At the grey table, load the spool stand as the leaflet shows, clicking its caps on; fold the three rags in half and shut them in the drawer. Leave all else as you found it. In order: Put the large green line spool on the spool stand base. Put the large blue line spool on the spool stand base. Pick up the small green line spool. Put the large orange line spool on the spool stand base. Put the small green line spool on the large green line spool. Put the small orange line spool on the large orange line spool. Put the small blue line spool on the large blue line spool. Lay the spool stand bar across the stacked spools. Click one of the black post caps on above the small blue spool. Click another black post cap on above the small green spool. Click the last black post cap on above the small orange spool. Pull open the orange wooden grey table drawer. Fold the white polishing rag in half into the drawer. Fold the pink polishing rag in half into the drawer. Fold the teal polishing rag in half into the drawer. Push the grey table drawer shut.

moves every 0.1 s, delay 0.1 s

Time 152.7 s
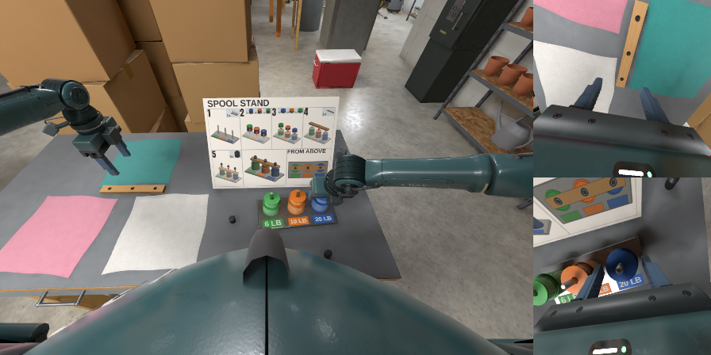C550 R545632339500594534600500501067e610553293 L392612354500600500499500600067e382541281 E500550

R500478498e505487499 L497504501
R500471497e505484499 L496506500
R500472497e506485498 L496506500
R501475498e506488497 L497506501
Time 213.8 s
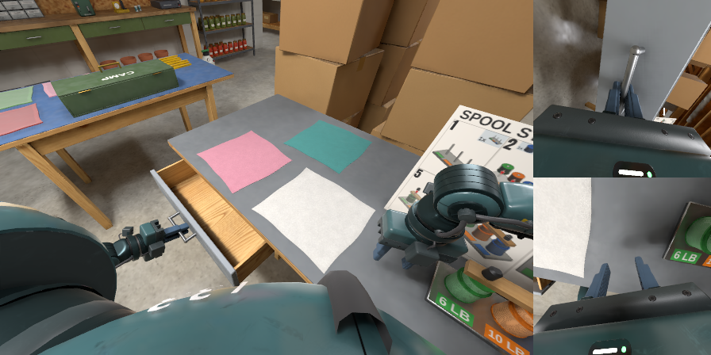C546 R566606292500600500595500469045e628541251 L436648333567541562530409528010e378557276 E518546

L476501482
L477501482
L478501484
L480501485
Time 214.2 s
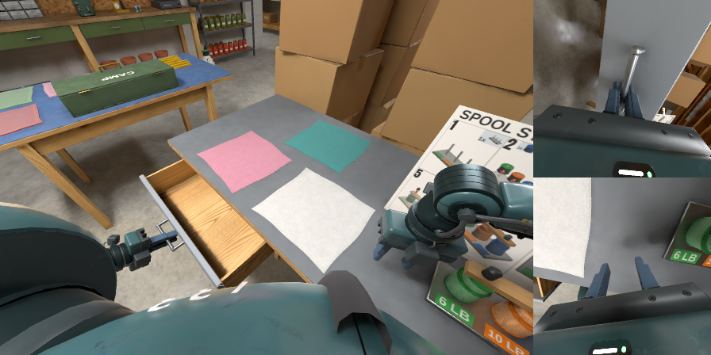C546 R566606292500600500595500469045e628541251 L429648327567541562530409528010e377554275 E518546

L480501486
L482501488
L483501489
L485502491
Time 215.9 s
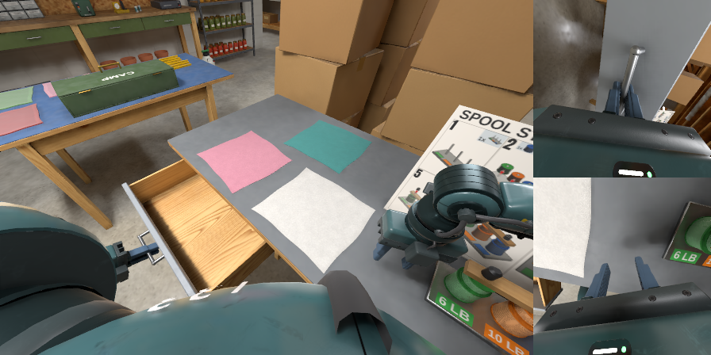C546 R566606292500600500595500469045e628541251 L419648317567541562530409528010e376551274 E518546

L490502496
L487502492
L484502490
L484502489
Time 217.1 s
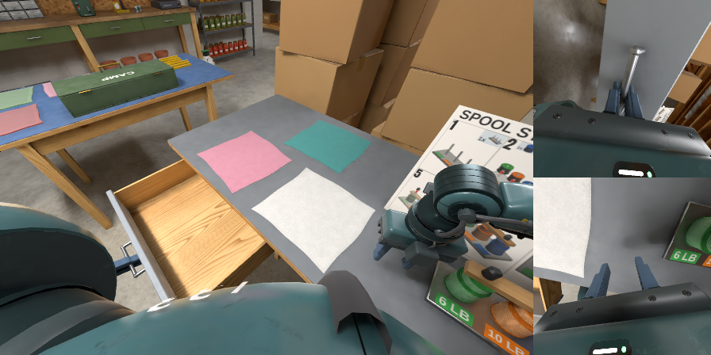C546 R566606292500600500595500469045e628541251 L410648309567541562530409528010e375550274 E518546

hold
L493502499499500501530
hold
hold
hold
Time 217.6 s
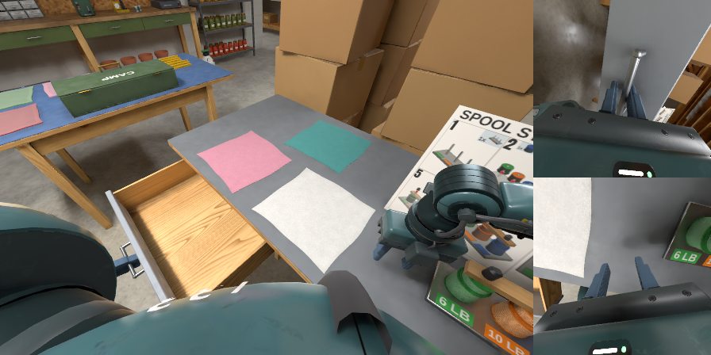C546 R566606292500600500595500469045e628541251 L408648308567542562531409529026e376550273 E518546

hold
hold
hold
hold
R499498502500496500500 L494496493
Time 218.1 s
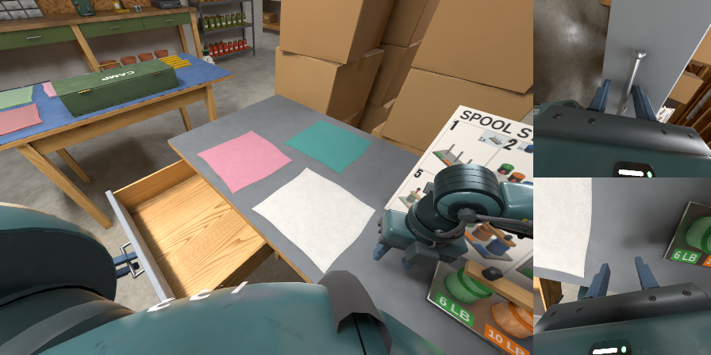C546 R566606292500600500595500469045e628541251 L408648308567542561531409529040e376550273 E518546

R497495505500493500503 L487493485
R496494507500490500500 L484490482501500499500
R496494508500489500500 L486488484
R496493508500489500500 L491485490499500501500
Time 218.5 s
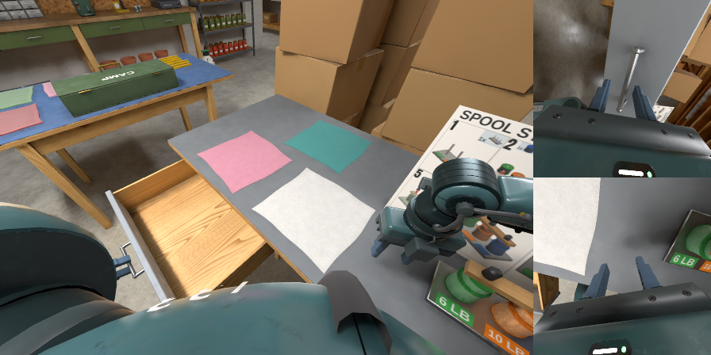C546 R565604294500600500597500477048e627540252 L404646303567542562530409528040e375548273 E518546

R496493509500488500500 L496482496497500503504
R496493510500487500500 L498477501496500505500
R496493511500487500504 L499474503494500506500
R495493511500486500500 L499470504494500507500
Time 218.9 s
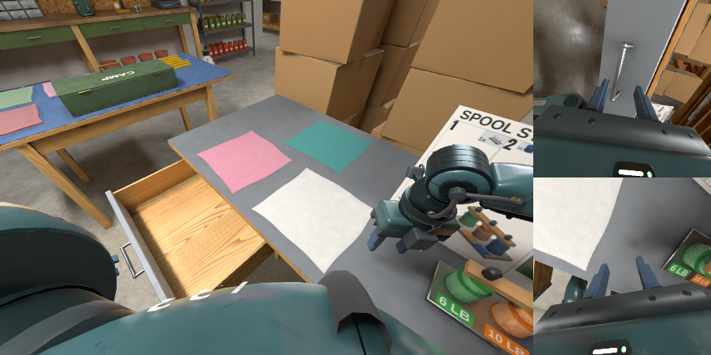C546 R563601298500600500600500494048e625539255 L402638301565546560534411531044e376539277 E518546

R495495510500486500500 L500467505494500507504
R495496511500486499500 L499465507493500507500
R495497512500485499503 L499465508493500507500
R495498513500485500500 L500468508493500507500
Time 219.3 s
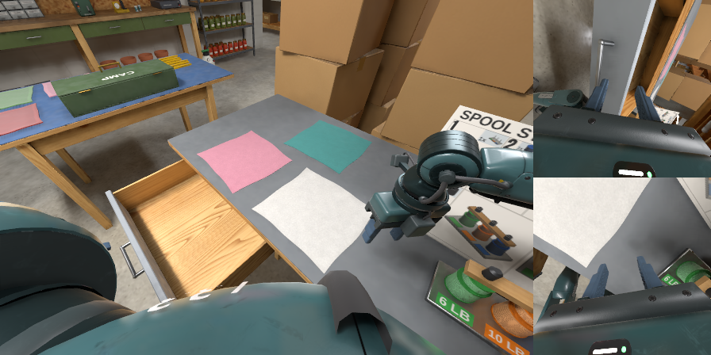C546 R561599302500600500599500514052e623538259 L401625303559558556542418539048e381520284 E518546

R495499513500485500500 L502471508493500507504e528460516
R495499512500485500500 L504473510492500508500
R495499513500485500500 L507475512492500508500
R496500513500486500500 L509477513492500508500
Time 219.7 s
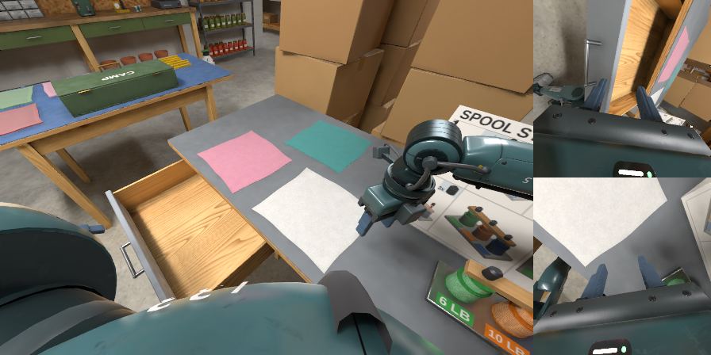C546 R559598308500600500593500538055e619538264 L402611307551571548552430549052e396498292 E518546

R495500512500487500500 L511479515492501508500
R496500511500487500500 L512481516492501508500
R496500511500488500500 L514482517493500507503e531472497
R497501511500488500500 L515484516493500506500e516472480
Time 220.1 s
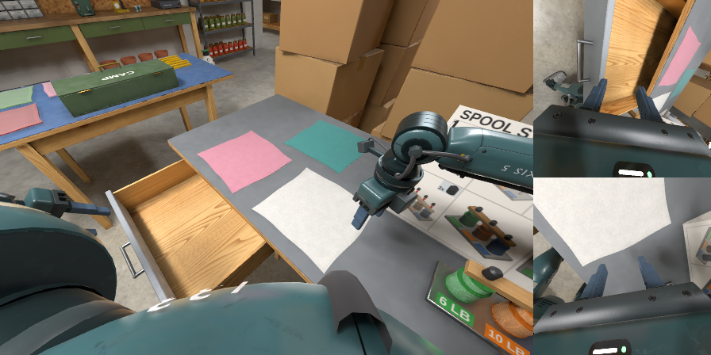C546 R557598312500600500585500553055e617538267 L405603313543581540559441555052e409488295 E518546

R496500510501489500500 L514485516493500506500e500474463
R497500510501490500500 L512487515494500506500e491481460
R497500508500492500500 L511489514495500506500e490489467
R498500505500495500500 L507493509e494495481
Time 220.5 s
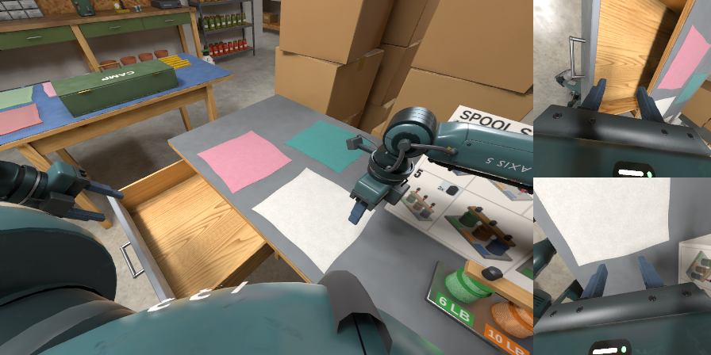C546 R556598317500600500574500567055e614538271 L412596321534588532564453561055e410477280 E518546

L502497504e498499493
Le499500499
L500500500500500500500
hold
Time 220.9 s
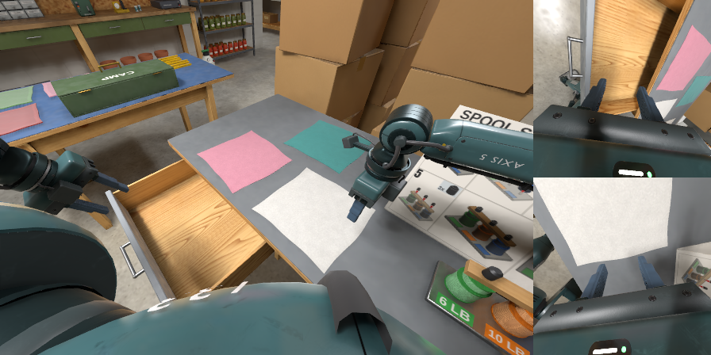C546 R555598318500600500572500569055e614538271 L413595322533590530565455562055e410477279 E518546

hold
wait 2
L501500501501500499500
L504500502502500497500
L508499504503500495500
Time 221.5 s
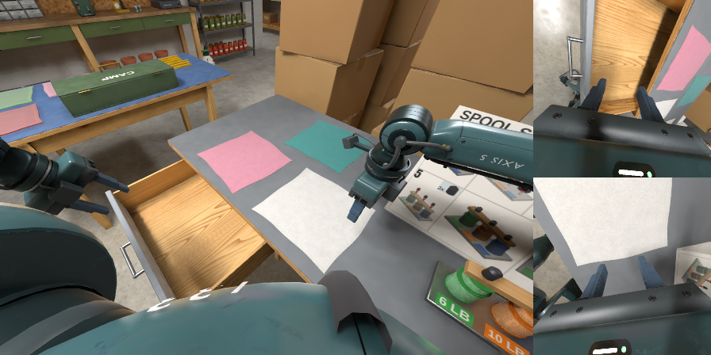C546 R555598318500600500572500569055e614538271 L413595322533589531565455561055e409477278 E518546

L512499506504500493500e491505497
L516497508506501491500e489507497
L519496509508501489500e484509494
L521494511510500488500e480512492
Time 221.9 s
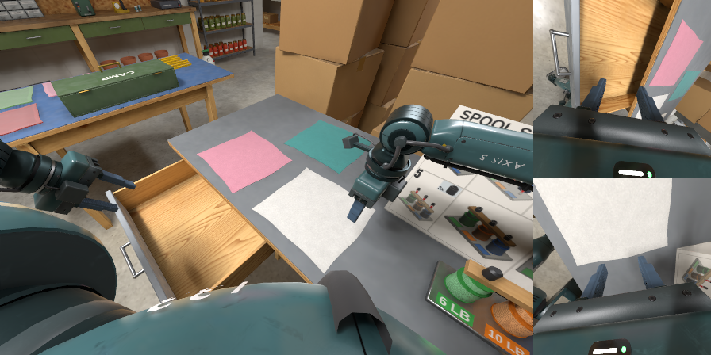C546 R555598318500600500572500569055e614538271 L419594325543582537560444557055e403480276 E518546

L523492514511499486500e478515491
L526488517513499484500e477518491
L527485519515499484500e475522491
L527481521517498483500e474525491
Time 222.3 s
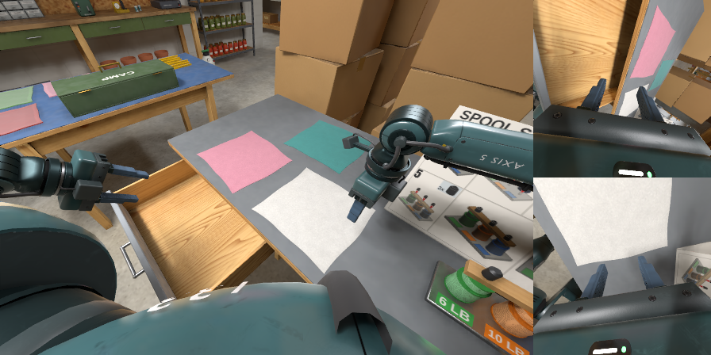C546 R555598318500600500572500569055e614538271 L427591330556568548548427548055e397485273 E518546

L526477523519497482500e474529491
L525473525520495481500e474533493
L523470527521493482500e475537495
L520467528521491482500
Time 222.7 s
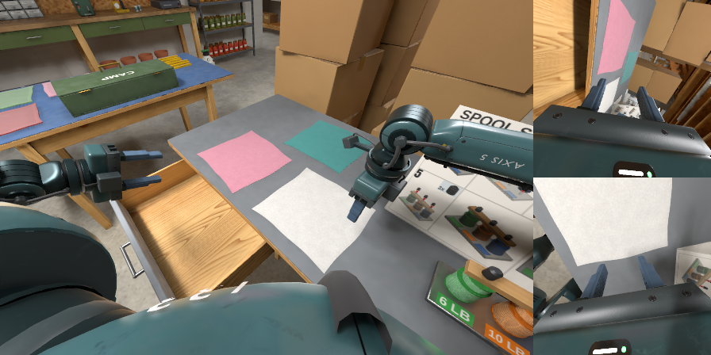C546 R555598318500600500572500569055e614538271 L438582340567538564525407528055e386497270 E518546

L516466527521489482500
L514466527520487483500
L511467527518484484500e487550508
L510469526516482485500e490551511
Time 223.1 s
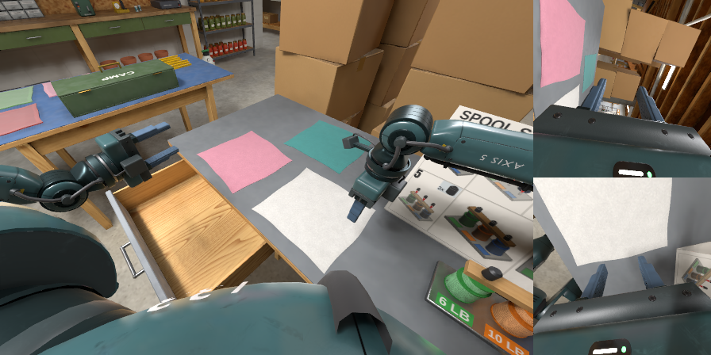C546 R555598318500600500572500569055e614538271 L446569352561500579499400500055e378514270 E518546

L509473524512482486500e496553515
L511478524508481488500
L514483522504482490500
L519489520499483493500
